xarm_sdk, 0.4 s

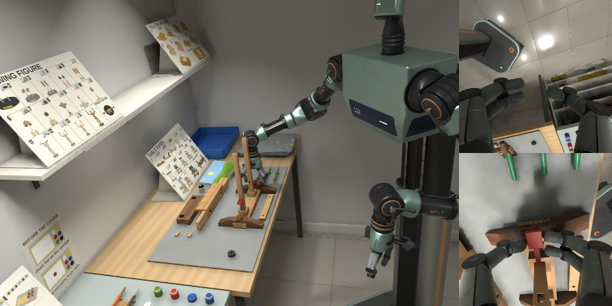R 378 -550 59, 5 4 -100, -75 66 -1, 25, tips 0 -22 129, 12 20 130, -12 21 130. L 306 279 178, 7 -4 -100, 83 55 3, 32, tips 0 25 130, 12 -24 131, -12 -24 131. Base. Camera 843 981 992, -21 -88 -42, -94 30 -15
right.set_servo_cartesian([377.6, -549.9, 58.9, -179.2, 3.7, -131.2])
right.set_gripper_position(169)
right.move_thumb(0.0, -21.6, 129.3)
right.move_index(11.5, 20.4, 130.4)
right.move_middle(-11.5, 20.6, 130.2)
left.set_servo_cartesian([305.6, 279.5, 178.5, 178.2, 4.1, 123.6])
left.set_gripper_position(213)
left.move_thumb(0.0, 25.0, 129.6)
left.move_index(11.5, -23.9, 131.0)
left.move_middle(-11.5, -23.7, 130.9)
base.move(0.0, 0.0, 0.0)

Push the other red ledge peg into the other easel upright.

right.set_servo_cartesian([377.1, -551.0, 57.3, -181.2, 4.0, -125.3])
right.move_thumb(0.0, -21.5, 129.3)
right.move_index(11.5, 20.7, 130.6)
right.move_middle(-11.5, 20.0, 130.1)
left.set_servo_cartesian([305.7, 279.4, 178.4, 178.2, 4.1, 123.6])
left.move_thumb(0.0, 25.7, 130.1)
left.move_index(11.5, -24.0, 130.9)
left.move_middle(-11.5, -24.0, 130.8)
